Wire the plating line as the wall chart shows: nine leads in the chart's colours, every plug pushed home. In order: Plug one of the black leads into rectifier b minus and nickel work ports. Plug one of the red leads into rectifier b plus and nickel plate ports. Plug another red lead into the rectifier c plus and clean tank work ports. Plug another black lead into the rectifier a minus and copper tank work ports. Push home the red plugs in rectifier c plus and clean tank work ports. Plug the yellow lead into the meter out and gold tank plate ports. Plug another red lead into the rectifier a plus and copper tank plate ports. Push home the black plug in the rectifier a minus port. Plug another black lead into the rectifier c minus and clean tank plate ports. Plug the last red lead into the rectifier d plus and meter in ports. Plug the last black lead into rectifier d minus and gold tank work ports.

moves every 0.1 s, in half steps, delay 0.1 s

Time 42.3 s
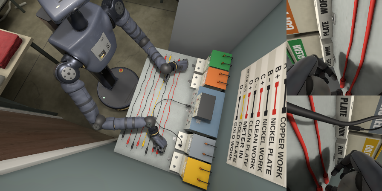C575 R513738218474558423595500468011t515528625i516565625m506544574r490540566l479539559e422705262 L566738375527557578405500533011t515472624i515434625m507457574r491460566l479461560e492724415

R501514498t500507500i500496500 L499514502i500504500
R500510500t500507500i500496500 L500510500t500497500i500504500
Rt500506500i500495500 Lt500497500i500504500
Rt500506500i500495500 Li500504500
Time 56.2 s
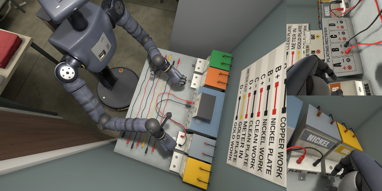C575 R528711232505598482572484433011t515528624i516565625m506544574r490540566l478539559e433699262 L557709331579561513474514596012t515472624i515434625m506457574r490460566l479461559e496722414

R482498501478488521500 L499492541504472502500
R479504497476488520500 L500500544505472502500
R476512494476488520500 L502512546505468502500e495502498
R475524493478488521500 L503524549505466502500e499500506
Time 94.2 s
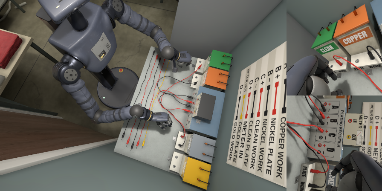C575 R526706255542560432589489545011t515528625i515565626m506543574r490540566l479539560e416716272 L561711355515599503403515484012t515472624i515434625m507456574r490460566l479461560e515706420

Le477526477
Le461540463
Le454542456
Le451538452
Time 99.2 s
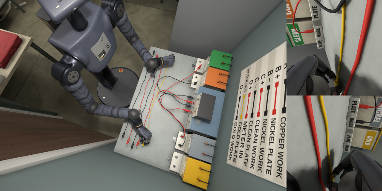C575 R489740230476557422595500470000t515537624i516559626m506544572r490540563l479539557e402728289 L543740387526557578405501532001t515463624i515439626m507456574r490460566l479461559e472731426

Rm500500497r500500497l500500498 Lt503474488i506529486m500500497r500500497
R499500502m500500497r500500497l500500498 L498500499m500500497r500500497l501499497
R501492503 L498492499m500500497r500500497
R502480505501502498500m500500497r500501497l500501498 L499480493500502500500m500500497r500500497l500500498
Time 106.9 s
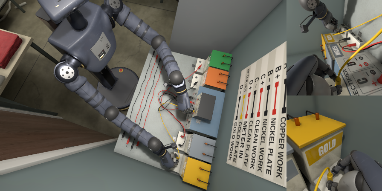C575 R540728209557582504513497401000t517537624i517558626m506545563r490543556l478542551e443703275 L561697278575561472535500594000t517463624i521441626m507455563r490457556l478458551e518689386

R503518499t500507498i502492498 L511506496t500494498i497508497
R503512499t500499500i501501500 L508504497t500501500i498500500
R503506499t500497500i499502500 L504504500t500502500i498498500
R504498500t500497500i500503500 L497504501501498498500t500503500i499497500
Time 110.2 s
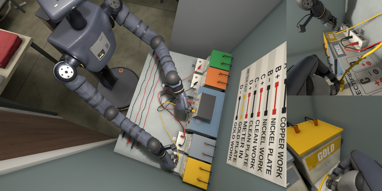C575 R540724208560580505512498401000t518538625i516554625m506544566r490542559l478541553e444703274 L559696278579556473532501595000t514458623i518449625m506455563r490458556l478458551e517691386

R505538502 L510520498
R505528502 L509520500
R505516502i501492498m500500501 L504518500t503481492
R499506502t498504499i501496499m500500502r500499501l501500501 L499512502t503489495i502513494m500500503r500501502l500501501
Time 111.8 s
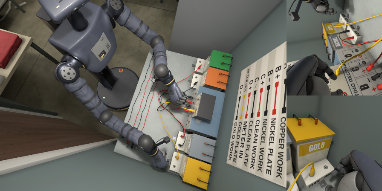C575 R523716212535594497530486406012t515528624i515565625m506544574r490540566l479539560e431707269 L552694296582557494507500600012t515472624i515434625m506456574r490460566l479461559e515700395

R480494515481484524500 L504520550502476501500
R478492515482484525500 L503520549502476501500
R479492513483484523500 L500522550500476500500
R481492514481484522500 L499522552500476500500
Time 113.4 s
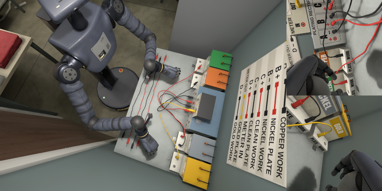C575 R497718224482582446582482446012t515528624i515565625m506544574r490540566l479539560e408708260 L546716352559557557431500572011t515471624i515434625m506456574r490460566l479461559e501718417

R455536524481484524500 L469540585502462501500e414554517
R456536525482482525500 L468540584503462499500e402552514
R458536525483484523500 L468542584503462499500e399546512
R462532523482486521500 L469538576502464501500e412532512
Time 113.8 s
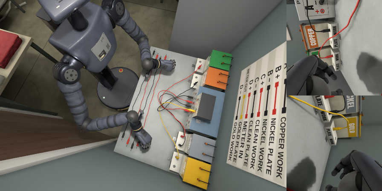C575 R489725228476571434590490458012t515528624i515565625m506544574r490540566l479539560e400708259 L540724369544557569415500553011t515471624i515434625m506456574r490460566l479461559e486727420

R468528519485488520500 L470532563502470501500e441518516
R477520514490490513500 L478522545500480500500
R487512510494494508500 L488514527501486498500
R494506504 L494506513
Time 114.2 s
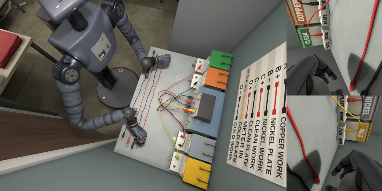C575 R481731232475559423595499468012t515528624i515565625m506544574r490540566l479539560e392707259 L533731384527557577405500533011t515471624i515434625m506456574r490460566l479461559e472732424

hold
hold
hold
Re501514513
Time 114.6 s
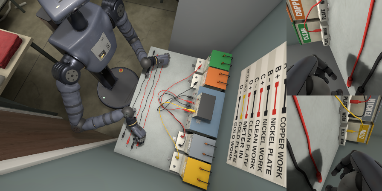C575 R481731232474558423595500468012t515528624i515565625m506544574r490540566l479539560e392707259 L532731385525557578405500531011t515471624i515434625m506456574r490460566l479461559e472732424

R502498501e500536535
Re499550552
R500500500e501554562
Re505554568
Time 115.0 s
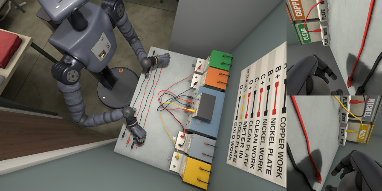C575 R481731232474559423595500468012t515528624i515565625m506544574r490540566l479539560e393716269 L532731385525557578405500531011t515471624i515434625m506456574r490460566l479461559e472732424

Re510550572
Re515546574
Re520542579
Re524538580
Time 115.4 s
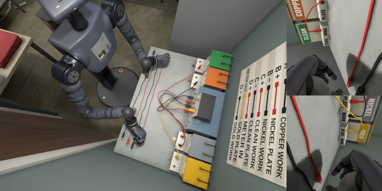C575 R481731232474559423595500468012t515528624i515565625m506544574r490540566l479539560e396727285 L532731385525557578405500531011t515471624i515434625m506456574r490460566l479461559e472732424

Re528532580
Re522520555
hold
hold
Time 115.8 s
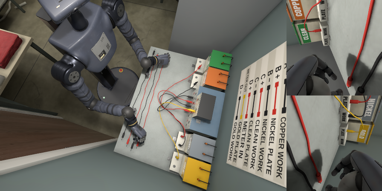C575 R481731232474559423595500468012t515528624i515565625m506544574r490540566l479539560e400731296 L533731385525557578405500531011t515471624i515434625m506456574r490460566l479461559e472732424

hold
R497508497 L501508503
R497516492497500501500 L503516508499500502500e479504504
R497526488 L503526512e465508504
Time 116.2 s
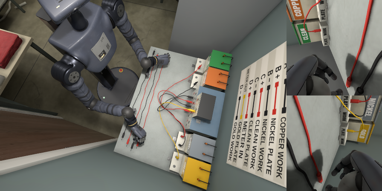C575 R481733231474558423595500468012t515528624i515565625m506544574r490540566l479539560e399731296 L533733386525557578405500531011t515471624i515434625m506456574r490460566l479461559e470732425

R497534488 L503530512500502500500e471506511
R497532492 L503530508
R497524497t500504500i500497500 L503524503t500496500i500502500
R501514498t500505500i500496500 L501516503i500503500
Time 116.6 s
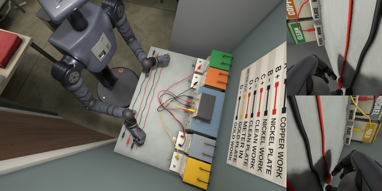C575 R480739229474558422595500468011t515529624i515565625m506544574r490540566l479539560e397731297 L533739388526557578405500531011t515471624i515434625m506456574r490460566l479461559e466733427

R500510500t500505500 L500510500t500496500
Rt500504500i501496500 Lt500496500i501503500
R500504500t501504500i501496500 Li500504500
Rt501504500i501495500 Lt501496500i501505500
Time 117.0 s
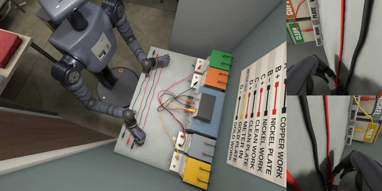C575 R480740229474557422595499468004t515534624i515561626m506544574r490540566l479539560e397731297 L533740388526557578405500532005t515466624i515436626m506456574r490460566l479461559e466733427

R500504500t500504500i500494500 Lt501496500i501505500
Rt501500500i500496500 Lt500496500i501506500
Rt501510497i502489496m500500499r500500499l500500499 Lt500495500i501507500
Rt503521492i504479491m500500497r500500497l501500497 Lt501495499i501508498
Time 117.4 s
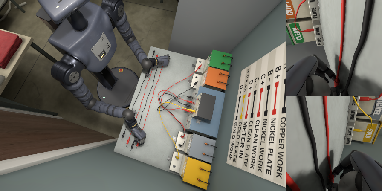C575 R480740229474557422595499468002t515535625i515559626m506544574r490540566l478539559e397731297 L534740387526557578405500532001t515463625i515438627m506456574r490460566l479461559e466733427

Rt504528487i506472486 L499504502t502485494i503518493m500500498r500500498l500500498
Ri505473487m500500497r500500497l501501497 Lt503475488i505527487m500500497r500500497
R499498502t503527488i505472487m500500497r500500497l501501497 L498498499t504473487i506529486m500500497r500500497l501500497
R500490504m500500497 L497488497499500502500i506530486m500500497r500500497
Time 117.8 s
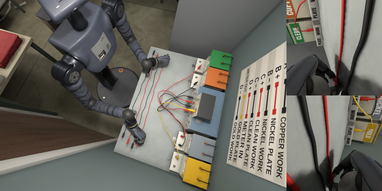C575 R480740229474557422595500468000t515537624i516559626m506544570r490540562l479540555e397731297 L534740388526557578405500532000t515461624i516440626m506456572r490460563l479461557e466733427

R506474511500498500500m500500497r500500497l500500498 L499474493497498501500m500500497r500500497l501499498
R514460519500494500500t503520492i503479491m500500497l500500498 L500462491494498499500t502480492i504522491m500500497r500500497l501499498
R521454531499488502500t502512496i501487495m500500497r500501497l500500498 L504458491487496499500t501488496i502515495m500500497r500500497l500500498
R531454544499482502500t503512496m500500497l500501498 L508458491480492500500m500500497l500500498
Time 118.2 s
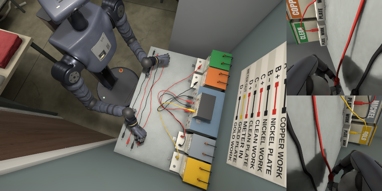C575 R483732234478557421596500473000t513537624i520558626m506544566r490540559l479540553e399731296 L534733386525561575405502530000t515462624i515440626m507456568r490460560l479460554e467733423

R539458552500476500500i498486495m500500497 L513460490477490499500m500500497r500499497l500500498
R544460559500472500500t505512496i501486495r500501499 L515464491472488499500m500500497l500499498
R544460563500472500500 L515464491470488498500
R543462567500470500500m500501499r500501499l500501499 L516464489470490498500m500499498r499499499l500499499
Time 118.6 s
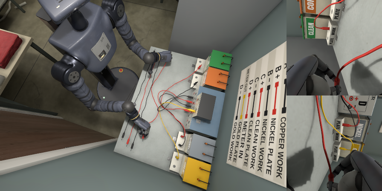C575 R492723246493557418600500492000t516536624i516559626m507544564r490541557l478541552e402731295 L536725383519575563402508521000t515462624i515440626m507456565r490459557l479459552e469733416

R542462569500470500500 L518462488470490498500
R539462570502470501500 L519460486469488497500e520492463
R539462571503470499500t501513496r499502499 L520458485469488497500m500500499r500499499l500499499
R538462573501470498500t501514495i502485494 L519458486470488498500
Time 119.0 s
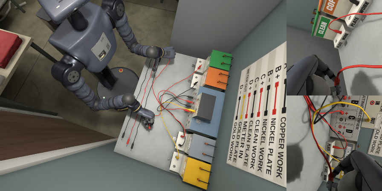C575 R502715261512557419599500515001t516536624i516559626m507545563r490542556l478542551e408730294 L540717380516587546401513510000t515462624i515440626m507455563r490458557l478458551e474731407

R535462574500470500500t501513496i502486495 L518456484471488496500
R533462575500470500500i502487495e534488487 L520456485471488496500e534482467
R532462577500470500500e534482471 L521454483470488498500e547478477
R531462579500470500500t501515495i502486495e538482477 L522454484470490498500e542476475
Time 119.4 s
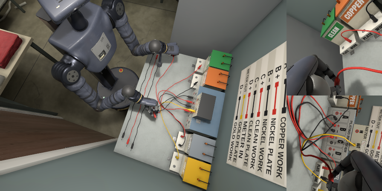C575 R509708276528557423594500534001t516536624i516558625m507545563r490543556l478542551e413729293 L544709376515594529401516499000t515462624i515440626m507455563r490458556l478458551e478728401

R532468582502470501500t501514496i502487496e540484489 L526464481470490498500e532480477
R534476582502468501500e538478477 L529478480470488498500e527484488
R537486584500466500500t501514495i503485495e535480480 L535498480470488498500e519492502
R542496584501464498500i503485494e532484492 L540516478470488498500e508500508
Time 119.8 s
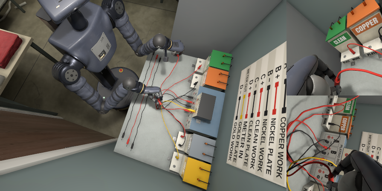C575 R517702294545557431584501555000t516536625i516559626m507545563r490543556l478542551e422724289 L550703371515599509402516487000t515462624i515440626m507455563r490458556l478458551e486724397

R545502587503462499500t501513496i502486495e532478481 L543526477469488497500e495504502
R542504588502462501500t501516494i502484493e532476481 L545530476469490497500e492506508
R541508581500464500500t502519493i503481493e533474479 L546532474470490498500t502484494i503518493r500499500e503504523
R542512573501464498500t502522491i504479491e532472477 L545530478471488496500t503481493i504520492e513502534
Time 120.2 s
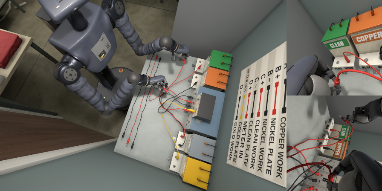C575 R528702316564557448563500578000t516536624i516558625m507545563r490543556l478542551e431718285 L561709364516597485404512475000t515462624i515440626m507455563r490457556l478458551e487724399

R548516549502468501500t503524490i504477490e526474481 L544526480473488497500t503479492i504523491e512502532
R557522525502474501500t503526488i503474487e523478488 L541524481473490497500t503476490i504525489e511500525
R566526498501480498500t504527488i504472487 L539520480475492498500t503479492i503522491e510498522
R574532480501482498500i505473487 L538520482477492499500t503476490i503525489e513498521
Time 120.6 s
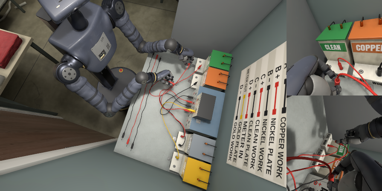C575 R540707323572557461547501588000t515537624i516558626m507545563r490543556l478542551e437713282 L570715359520592467407508465000t514462624i521441626m507455563r490457556l478458551e489724405

R578534471502484501500 L540518485477490499500t505474488i500528486e515496522
R577534468500484500500 L537518486477492499500t509479491i496524488e512496523
R570530470501486498500 L534514487479492497500t514486495i499517493r500500499e514496523
R560526474501488498500 L529510489481492498500t515489497i500513495e515496522
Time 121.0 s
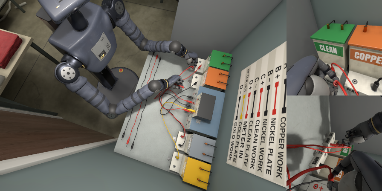C575 R555713319576557469537501593000t515537624i516558626m507545563r490543556l478542551e442708279 L578718356523586455409503459000t507460623i518442626m507455563r490457556l478458551e492724409

R543518482501492498500 L520506494486496498500t513487496e512496518
R525510487500496500500 L511504496492498499500i502512496e508496517
R511504494500498500500t504524490i504476489 L503502499t500485495
Rt502517494i503483493 L500500500
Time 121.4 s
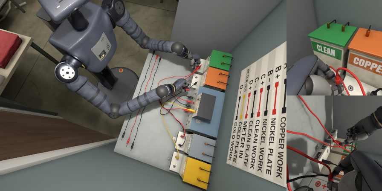C575 R563717315578557474532500595000t515537624i516558626m507545563r490543556l478542551e447703279 L582719354525582448410500456000t521463625i516441626m507455563r490457555l478458550e495722413

Rt501513496i502486495 Lt497486495
hold
hold
hold
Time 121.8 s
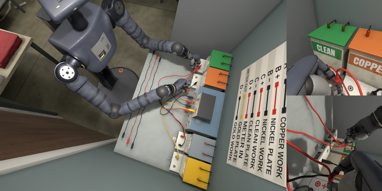C575 R563717315578557474532500595001t514536625i516558626m507545563r490543556l478542551e447703279 L582719354525582449410500456000t518463624i516440626m507455563r490457555l478458550e494722413

R505494493 L502500495503500499500e507496503
R510490487500502500500 L506502487503500497500i502514495e513492506
R514496484 L508506482507500494500e518490508
R515510487502504501500 L509508475510500493500e516490498
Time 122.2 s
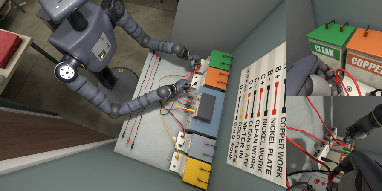C575 R565716313577557473533500594001t514536625i516558626m507545563r490543556l478542551e448702279 L583720351527583451410503456000t518463624i516440626m507455563r490457555l478458550e497721414

R509526495 L509508474510500493500t498487495
R504540502 L509506474508500492500
R503544508 L509508475508500492500
R504538511 L508508477507500494500
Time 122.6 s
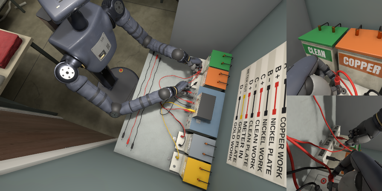C575 R567723313577558472534499594001t514536625i516558626m507545563r490543556l478542551e448704281 L585722346532584457411511457000t516463624i516441626m507455563r490457555l478458550e499720411

R505528509 L506510487
R503518503 L502512495503498499500
hold
R500502500
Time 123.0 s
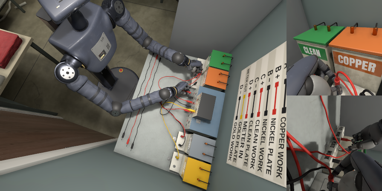C575 R568728314577558472534499594001t514536625i516558626m507545563r490543556l478542551e449705283 L586724344533585459411513456000t516463624i516441626m507455563r490457555l478458550e499719409

hold
L500500500
R500498500
R500498500497500501500 L503500499496502505500e508496508
R503498499 L503502499492502509500e513492510
R505498498 L502504501492500509500
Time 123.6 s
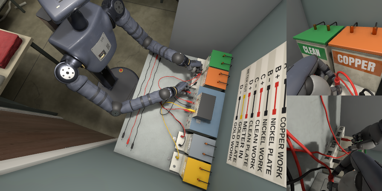C575 R568728314577558472534500594001t514536625i516558626m507545563r490543556l478542551e449705283 L586724344532585458411512456000t516463624i516441626m507455563r490457555l478458550e499719409

R505500498 L502508501493500506500
R505500498 L501508498497500503500
R505500498 L500508500
R505500498 L500506500
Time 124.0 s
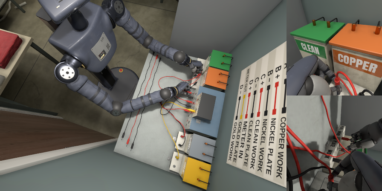C575 R569727314577558472534501594001t514536625i516558626m507545563r490543556l478542551e450703283 L586726344528584454410505456000t516463624i516441626m507455563r490457555l478458550e500719410

R504500500
hold
hold
hold
